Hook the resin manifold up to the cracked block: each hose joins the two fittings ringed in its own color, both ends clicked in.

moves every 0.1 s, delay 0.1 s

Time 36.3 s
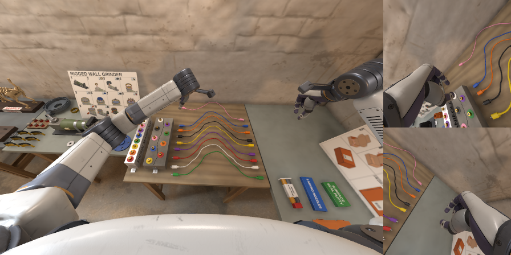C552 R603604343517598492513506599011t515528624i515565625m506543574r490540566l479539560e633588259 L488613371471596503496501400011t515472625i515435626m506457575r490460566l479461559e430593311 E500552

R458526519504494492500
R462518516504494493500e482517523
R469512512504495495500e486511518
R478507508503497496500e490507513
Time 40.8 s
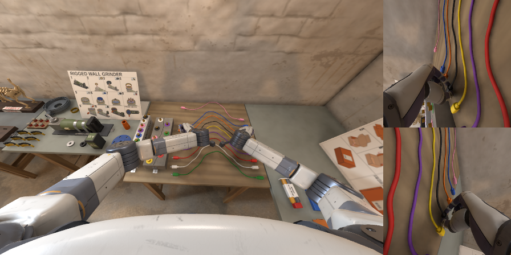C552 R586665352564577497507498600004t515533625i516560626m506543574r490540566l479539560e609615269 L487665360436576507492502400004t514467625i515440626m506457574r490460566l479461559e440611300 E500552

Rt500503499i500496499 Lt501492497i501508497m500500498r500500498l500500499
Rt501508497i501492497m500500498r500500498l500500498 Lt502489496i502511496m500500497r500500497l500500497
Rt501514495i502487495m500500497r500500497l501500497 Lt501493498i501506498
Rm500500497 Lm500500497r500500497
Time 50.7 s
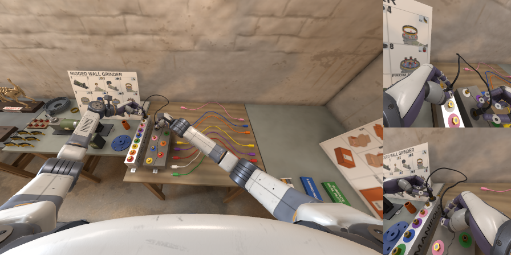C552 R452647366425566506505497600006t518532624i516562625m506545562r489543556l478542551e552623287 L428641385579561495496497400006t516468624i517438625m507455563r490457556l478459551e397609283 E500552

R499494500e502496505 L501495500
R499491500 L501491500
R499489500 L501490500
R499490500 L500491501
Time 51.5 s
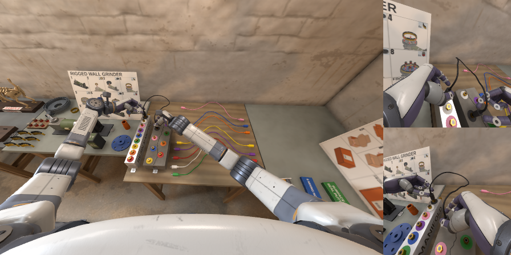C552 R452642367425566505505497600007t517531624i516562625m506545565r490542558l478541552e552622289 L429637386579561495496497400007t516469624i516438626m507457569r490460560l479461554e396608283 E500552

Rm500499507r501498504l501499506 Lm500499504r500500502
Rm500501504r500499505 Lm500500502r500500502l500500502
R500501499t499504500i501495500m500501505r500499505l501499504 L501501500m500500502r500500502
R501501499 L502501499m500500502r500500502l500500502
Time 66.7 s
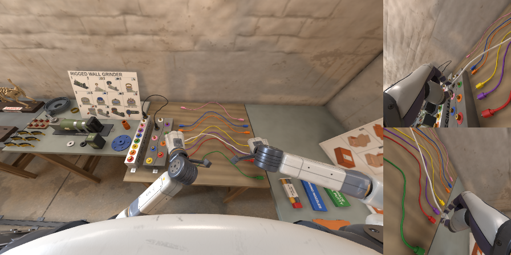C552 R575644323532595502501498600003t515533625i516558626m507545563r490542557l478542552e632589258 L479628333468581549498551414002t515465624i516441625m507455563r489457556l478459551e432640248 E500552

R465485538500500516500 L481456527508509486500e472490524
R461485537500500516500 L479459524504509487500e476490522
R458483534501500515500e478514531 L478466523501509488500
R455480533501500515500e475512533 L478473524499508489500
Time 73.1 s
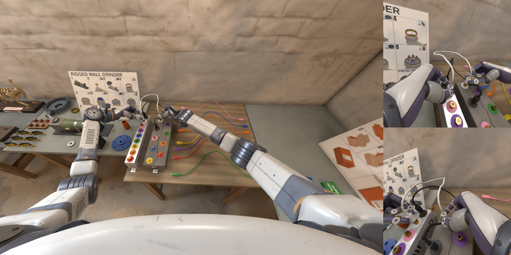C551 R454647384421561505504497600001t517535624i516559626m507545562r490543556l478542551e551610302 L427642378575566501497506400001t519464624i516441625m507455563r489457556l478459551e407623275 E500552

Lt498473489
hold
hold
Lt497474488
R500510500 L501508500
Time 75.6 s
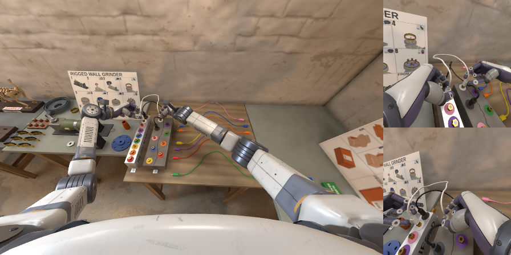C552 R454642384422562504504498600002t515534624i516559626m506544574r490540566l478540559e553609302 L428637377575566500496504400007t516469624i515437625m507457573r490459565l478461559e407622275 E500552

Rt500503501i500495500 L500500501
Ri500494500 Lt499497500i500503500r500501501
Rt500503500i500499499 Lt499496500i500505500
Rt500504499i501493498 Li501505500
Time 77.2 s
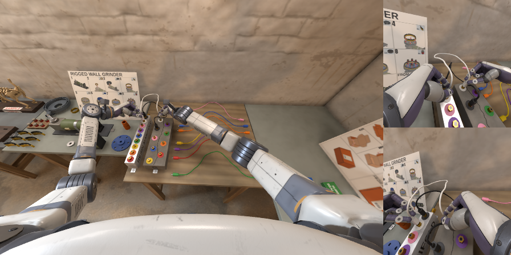C552 R454642384422562505504498600000t515536625i516554626m506544565r490541558l478541552e553609302 L428637378575566500496504400000t515463625i516445626m506457568r490460561l479460555e407621275 E500552

R500506499m500501498r500501498
R500510499 L500504498m500500497r500499497l500500498
R500513500 L500507498
R501516501 L499510499
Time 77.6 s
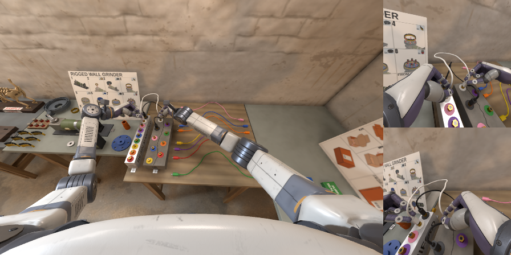C551 R454643384421561505504497600000t516536625i516553626m506545563r490542556l478542551e552610302 L428637377575566500496505400000t515463625i516446626m506457565r490459558l479460552e406622275 E500552

R501516501 L499514501m500499498r500499499l500499499
R501516502 L499516502
R501516502 L499516502
L499516502t499487496m500499499r500499499l500499499
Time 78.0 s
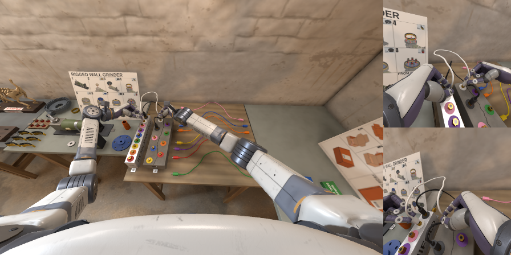C551 R454644385421561505504497600000t517536625i516553626m506545563r490542556l478542551e551610303 L427639378576566501496506400000t518463625i516446626m506456563r490458557l478459551e406622276 E500552

R501516502498501497500
hold
L501515501
hold
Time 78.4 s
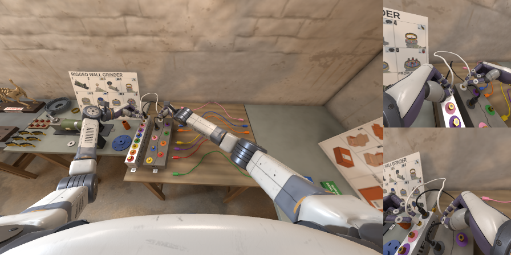C551 R454644385421561506505497600000t517536625i516553626m506545563r490542556l478542551e551610302 L427639378576565501496506400000t518463625i516446626m506455563r490458556l478458551e406622276 E500552

hold
hold
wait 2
R501517503 L500518501
R501517504 L500520502
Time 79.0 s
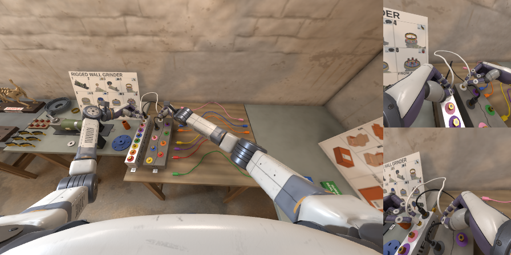C551 R454644385421561506505497600000t517536625i516553626m506545563r490542556l478542551e551610303 L427639378576565501496506400000t518463625i516446626m506455563r490458556l478458551e406622276 E500552

R501519504 L500521502
R500521504 L501522501
R500521503
R500521503
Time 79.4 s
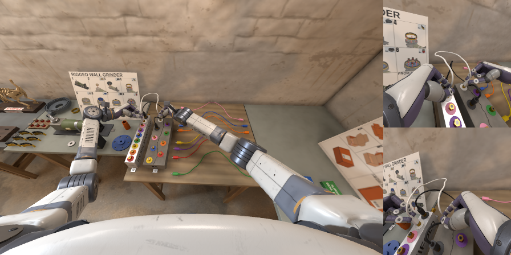C551 R454645385421561506505497600000t518536625i516553626m506545563r490542556l478542551e550610303 L427640379576565502496507400000t519462625i516445626m506455563r490458556l478458551e407622277 E500552

R500518502
hold
hold
L501513501
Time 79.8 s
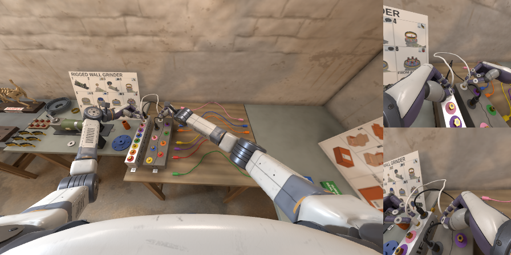C551 R454645385421561506505497600000t519536625i516553626m506545563r490542556l478542551e550610303 L427640379576565502496507400000t519462625i516445626m506455563r490458556l478458551e407622277 E500552

R498517502 L501508501
L501504501
L501501501
L500501501
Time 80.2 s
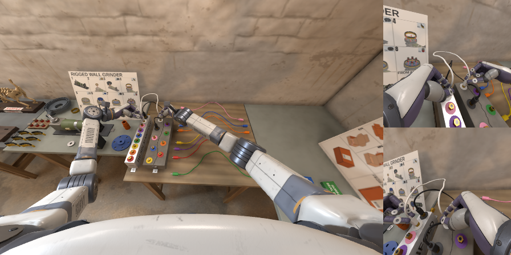C551 R454645385421561506505497600000t519535625i516553626m506545563r490542556l478542551e551610302 L427639378575566500496505400000t517462625i516444627m506455563r490458556l478458551e406622276 E500552

L500501501r499499500
L499501502t499493498i502509497m500501503r500500502l500501501
L498501502t498502499i500499498m500502507r500502506l501502505
Lt498508500i499493499m500501506r500502505l501502508
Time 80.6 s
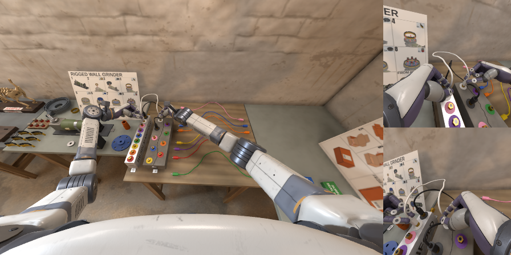C551 R454645385421561505505497600000t519535625i516552626m506545563r490542556l478542551e551610302 L427639378575566500496504400000t517462625i516443627m506456566r490458558l478460552e406622275 E500552

Lt498509500i499492499m500500504r500502507
Lt499508500i499492499m500500502
Lt500504500i500496500m500500502r500500504l500500502
Li500499500m500500502
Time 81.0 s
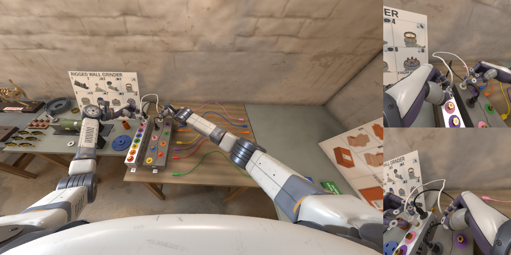C551 R454645385421561506505497600000t519535625i516552626m506545563r490542556l478542551e551610302 L427639378575566500496505400010t515471624i515436625m506456570r490460565l479461559e406622276 E500552

Lt501500500m500500502
Lt500499500m500500502
L498504504m500500502
L497505505m500500502
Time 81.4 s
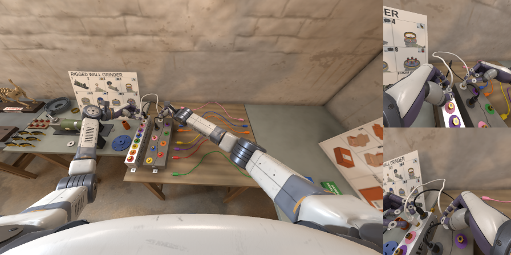C551 R454645385421561506505497600000t519535625i516553626m506545563r490542556l478542551e551610302 L427639378575566500496505400010t515471624i515435625m507456573r490460566l478461560e406622276 E500552

hold
hold
L499503503
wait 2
R498517500t498516495i503485495r499501500e498499501
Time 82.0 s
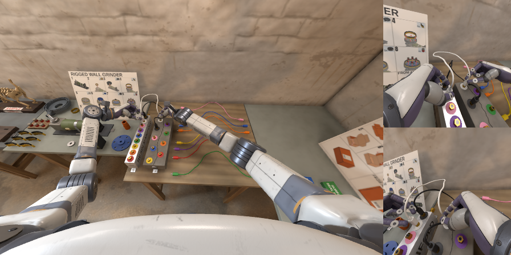C551 R454645385421561506505497600000t519535625i516552626m506545563r490542556l478542551e551610302 L427640378575566500496505400010t515471624i515435625m507456574r490460566l478461560e406621276 E500552

R498516500t498517494i503485494e499498503
R498512500e501496503
R498506501i501484493e501496503
R498502501
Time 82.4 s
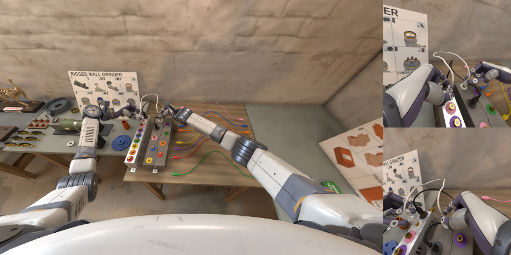C551 R454645385422562505505498600000t520536625i520553626m506545563r489543556l478542551e552608303 L427639378575566500496504400010t515471624i515435625m507456574r490460566l478461560e406621276 E500552

R498499501
R498498501
R499498502
Rt498510497i493491496m500500503r500500502l501499501
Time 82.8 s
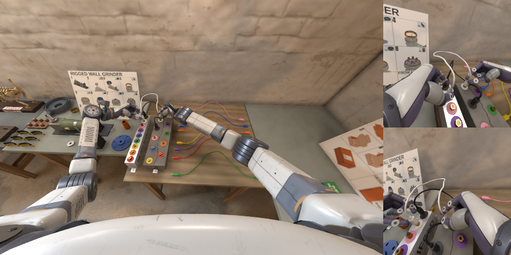C552 R454644384422563505505499600000t517537624i525551626m506545563r489543556l478542551e553607303 L427640378575566500496504400010t515471625i515436625m507456574r490460566l478461560e407621275 E500552

R502499502t498500499i492503499m500499506r501497504l500500503 L499500501
R509495501t499493500i493512500m500499510r500498508l500498504 L493495501
R518489501t500492500i497512499m500499508l501498507 L486487500
R523475500500500499500t500493500i497511500m500500506r500500505l501498505 L484476500500500501500
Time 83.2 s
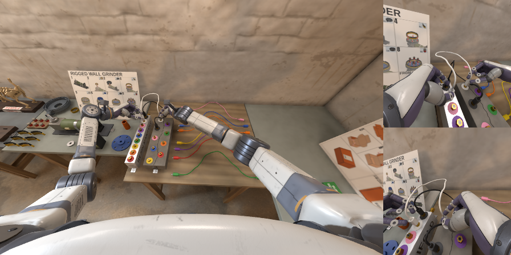C552 R457642384422563505505498600004t515532624i517560625m506543572r490540563l478540556e557607303 L425637378575566500496504400010t515471624i515436625m507456574r490460566l478461560e406620275 E500552

R525463500500500497500t500497500i498505500l501499504e531486509 L485466500501500503500
R527454501499500493500r500500502e531477513 L489459500502500506500
R529452502498501489500r500500501e527470516 L495458499502501509500
R531452502498502486500i500499500e523466516 L501460500502501512500
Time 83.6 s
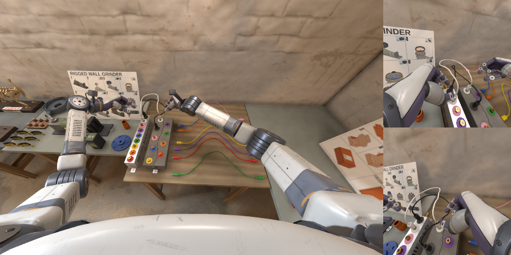C552 R470624385430571505506499600010t515529624i515565625m506544574r490540566l479539560e568599308 L420621378569573501495506400010t515471624i515436625m507456574r490460566l478461560e400615277 E500552

R535455503497502484500 L504462502503501513500
R539458504497502484500 L508464504503501513500
R542462504497501484500 L511467506503501512500
R545467504498501485500 L516472510503501512500
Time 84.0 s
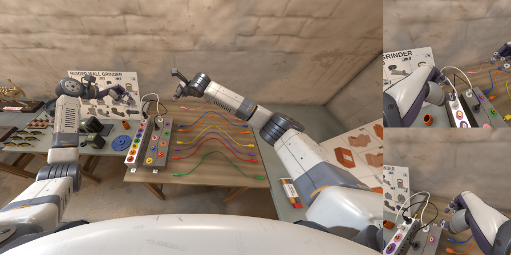C552 R484610386444583504509501600010t515529624i515564625m506544574r490540566l479539560e576586312 L422609379556582503493509401010t515471624i515436625m507456574r490460566l478461560e397610281 E500552

R548472505497502485500 L521477513503501512500
R551481505497502484500e521472502 L527483516503501513500
R552487505497502484500e521474500 L531489519503501513500
R554494505497502484500e521478498 L536494522504501513500
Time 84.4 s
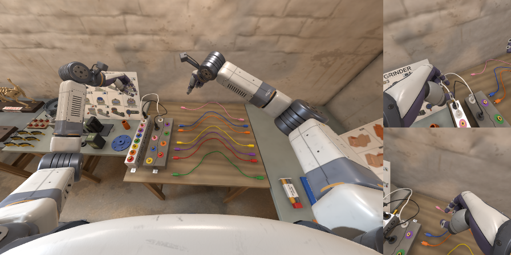C552 R504601387463593502512503599010t515529624i515564625m506544574r490540566l479539560e585575313 L431602385541591506489511401010t515471624i515436625m507456574r490460566l478461560e400605290 E500552

R554497506497502484500 L539498524504501513500
R556500506497502483500 L541500525504501514500
R555500506498502483500 L540500525503500514500
R554500505498502483500 L540500525503500513500
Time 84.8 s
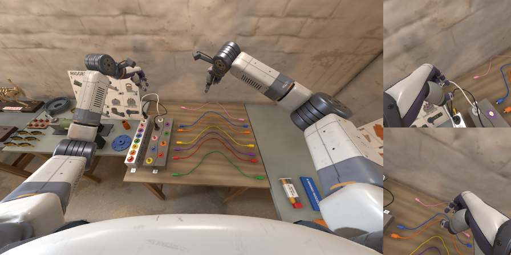C552 R527601389485599499515503599010t515529624i515564625m506544574r490540566l479539560e593569311 L446601395524597510486514402010t515471624i515436625m507456574r490460566l478461560e410600299 E500552

R554500505497502483500 L540500525504501513500
R555500506497502483500e514486495 L541500525504501513500
R555500506497502484500 L541500526504501514500
R554501505498502484500 L541500526504501514500
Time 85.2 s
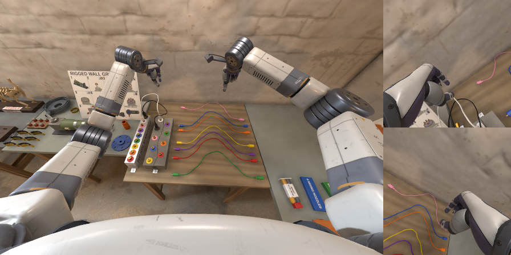C552 R552600391510599495519503598010t515529624i515564625m506544574r490540566l479539560e598564309 L464601407504599515481516403010t515471624i515436625m507456574r490460566l478461560e422594308 E500552

R554501505497502483500 L542500526504501514500
R551501505497502482500 L543500526504501514500
R548500505497503481500 L542500526504501515500
R540501504497503480500e499491501 L538500523504501516500
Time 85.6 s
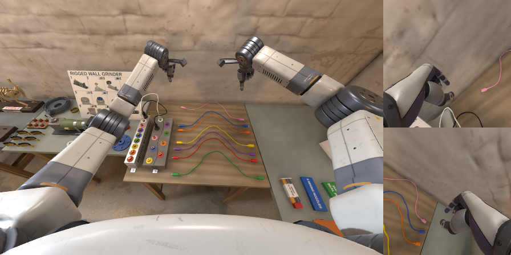C552 R571601393531595491523502597010t515529624i515564625m506544574r490540566l479539560e602562307 L478601416487597519477516404010t515471624i515436625m507456574r490460566l478461560e440584316 E500552

R532501504497503480500 L532501519504501516500
R523501503498502481500 L524501514504501515500
R515502502498502483500 L516501509504501513500e524482503
R508501501498502486500 L509501505504500511500e513486502
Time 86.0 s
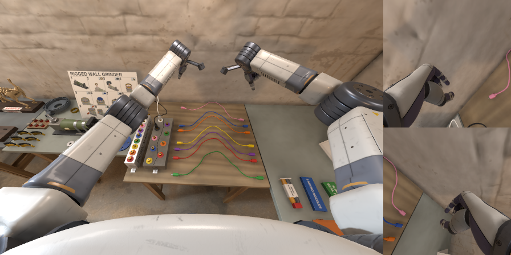C552 R583601394553583486526500597010t515529624i515564625m506544574r490540566l479539560e599560309 L487601422467591524473516405010t515471624i515436625m507456574r490460566l478461560e454575318 E500552

R502501501498501489500 L504501502503500509500e506491501
R500500501499501493500 L502501501e502494500
L500500500501501502500e499498502
R500500500500500499500 L500500500500500501500e499498500
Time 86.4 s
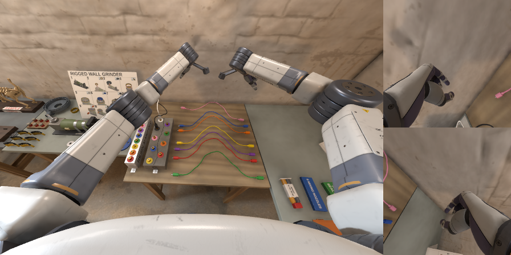C552 R584601394562577483528498596010t515529624i515564625m506544574r490540566l479539560e596560311 L489601423459587528471516406010t515471624i515436625m507456574r490460566l478461560e456572318 E500552

hold
L500500500500500500500
L500500500
hold
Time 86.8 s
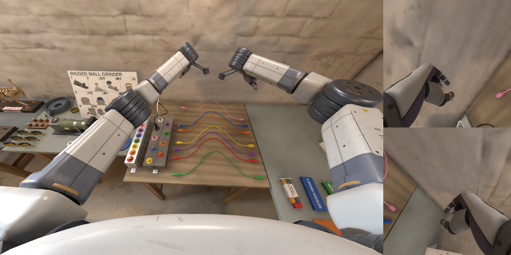C552 R584601394562577484527498596010t515529624i515564625m506544574r490540566l479539560e596560311 L489601423459587527471516406010t515471624i515436625m507456574r490460566l478461560e455572318 E500552

hold
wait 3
L501499499
L501498498
L501498498
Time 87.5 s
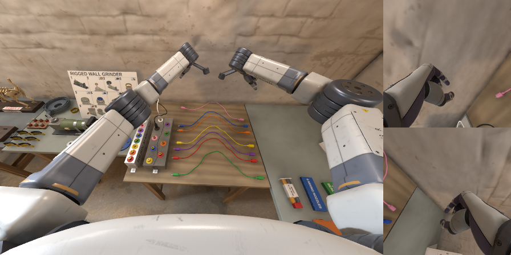C552 R584601394562577484527498596010t515529624i515564625m506544574r490540566l479539560e596560311 L489601422459587527471516406010t515471624i515436625m507456574r490460566l478461560e455572318 E500552

hold
hold
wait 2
Le496493502
Le494488503
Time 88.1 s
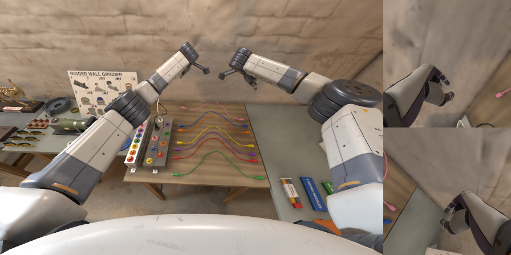C552 R584601394562577484527498596010t515529624i515564625m506544574r490540566l479539560e596560311 L489601422459587527471516406010t515471624i515436625m507456574r490460566l478461560e455571318 E500552

Le493486503
Le494487502
Le495488502
hold
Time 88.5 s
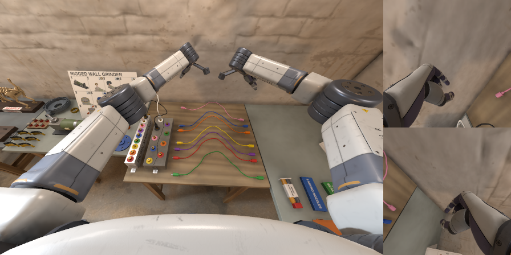C552 R584601394562577484527498596010t515529624i515564625m506544574r490540566l479539560e596560311 L489601422459587527471516406010t515471624i515436625m507456574r490460566l478461560e452566320 E500552

hold
hold
hold
R500502500 L500502500
R500506500e500506500 L500507500e500505500
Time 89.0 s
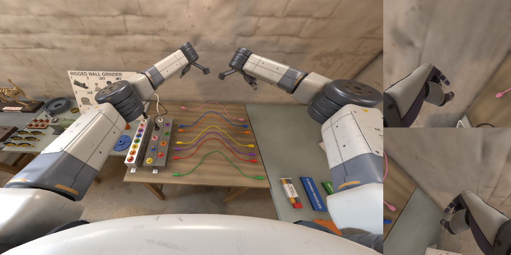C552 R584602394562577484527498596010t515529624i515564625m506544574r490540566l479539560e596560311 L489601422459587527471516406010t515471624i515436625m507456574r490460566l478461560e452565320 E500552

R500512500e500512500 L500512500e500511500
R500518500e500517500 L500518500e499517500
R500523500e500520500 L500522500e499520501
R500527500e500524500 L500526500e500524500
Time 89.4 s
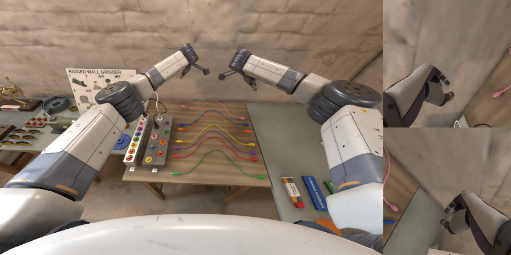C552 R584602394562577484527498596010t515529624i515564625m506544574r490540566l479539560e596559311 L489602422459587527471516406010t515471624i515436625m507456574r490460566l478461560e452564320 E500552

R500523500e500522500 L500523501e501522500
R500521500e500522500 L500522500e501522500
R500519500e500520500 L500519500e500520500
R500520500e500519500 L500519499e500520501
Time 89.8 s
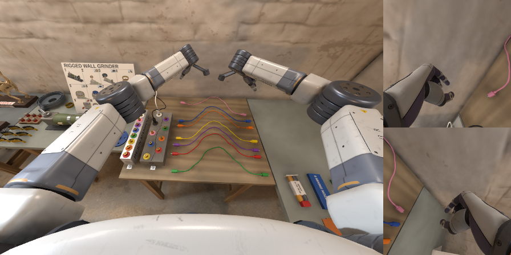C552 R584603394562577484527498596010t515529624i515564625m506544574r490540566l479539560e596560311 L489603422459587527471516406010t515471624i515436625m507456574r490460566l478461560e452565319 E500552

R500521500e500520500 L500520500e500520500
R500519500e500520500 L500519500e501520501
R500520500e500520500 L500520501e501519500
R500519500e500519500 L500519500e500518501
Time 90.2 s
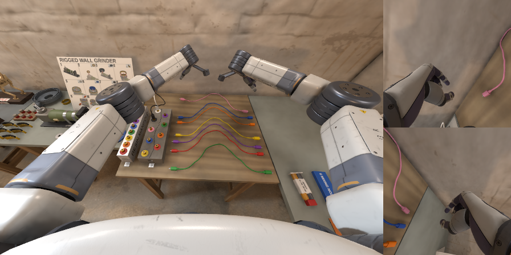C552 R584603394562577484527498596010t515529624i515564625m506544574r490540566l479539560e596560311 L489603422459587527471516406010t515471624i515436625m507456574r490460566l478461560e452565319 E500552

R500522500e500521500 L500521500e500521500
R500521500e500521500 L500521500e500522500
R500521500e500521500 L500521500e501521500
R500518500e500518500 L501518500e500518500
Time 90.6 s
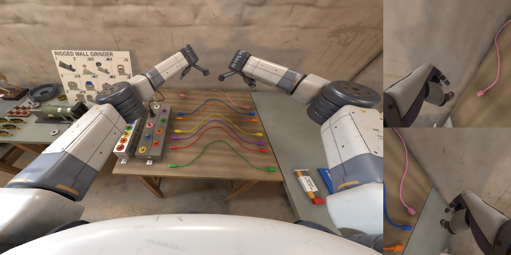C552 R584604394562577484527498596010t515529624i515564625m506544574r490540566l479539560e596560310 L489603422459587527471516406010t515471624i515436625m507456574r490460566l478461560e452566319 E500552

R500519500e500520500 L501520500e500520500
R500523500e500523500 L500523500e500523500
R500523500e500523500 L500523500e500523500
R500521501e500521500 L500521500e500521500
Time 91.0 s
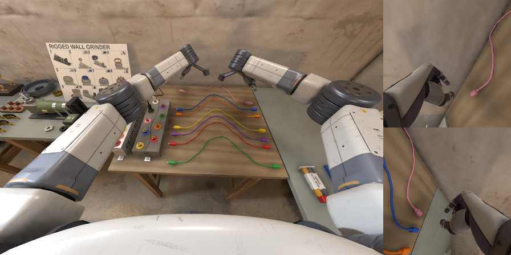C552 R584603394562577484527498596010t515529624i515564625m506544574r490540566l479539560e596559310 L489603422459587527471516406010t515471624i515436625m507456574r490460566l478461560e452565319 E500552

R500520500e500520500 L500520500e500520500
R500520500e500520500 L500519500e500520500
R500522500e500523500 L500522500e500523500
R500522500e500523500 L500523500e500523500
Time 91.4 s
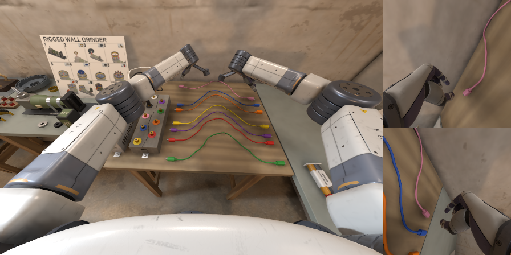C552 R584603394562577484527498596010t515529624i515564625m506544574r490540566l479539560e596560311 L489602422459587527471516406010t515471624i515436625m507456574r490460566l478461560e452566320 E500552

R500521500e500521500 L500522500e500521500
R500518500e500519500 L500518500e500518500
R501514500e500517500 L500514500e499517500
R500509500e500512500 L500509500e499512500
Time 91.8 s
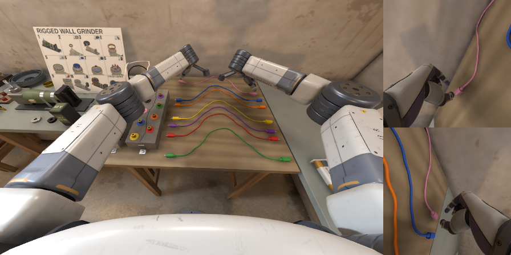C552 R584602394562577484527498596010t515529624i515564625m506544574r490540566l479539560e596559311 L489601422459587527471516406010t515471624i515436625m507456574r490460566l478461560e452564320 E500552

hold
hold
hold
hold
